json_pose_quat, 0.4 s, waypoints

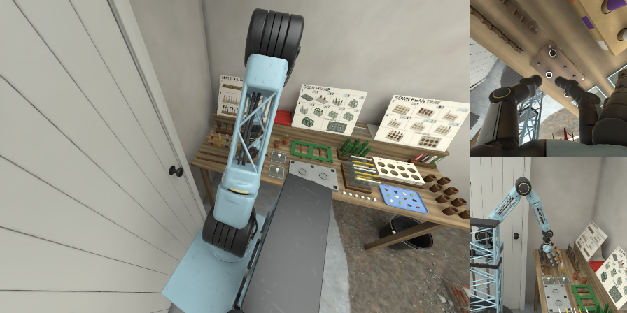R 200 -500 92, 1 0 -100, -62 -78 -1, 24, tips 0 -25 176, 30 124 157, 0 22 178, -30 124 157. Base. Head -63 49. Camera -25 134 873, 30 -59 -75, -89 -45 0
{"arm": {"position": [0.200, -0.500, 0.092], "rotation": [0.002, -0.945, 0.328, -0.005], "gripper": 0.024, "thumb": [0.000, -0.025, 0.176], "index": [0.030, 0.124, 0.157], "middle": [0.000, 0.022, 0.178], "ring": [-0.030, 0.124, 0.157]}, "base": [0.000, 0.000, 0.000], "head": [-1.100, 0.851]}

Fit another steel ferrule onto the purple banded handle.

{"arm": {"position": [0.187, -0.493, 0.055], "rotation": [0.002, -0.944, 0.329, -0.002], "index": [0.030, 0.125, 0.157], "middle": [0.000, 0.023, 0.178]}, "base": [0.000, 0.000, -0.001], "head": [-1.098, 0.851]}
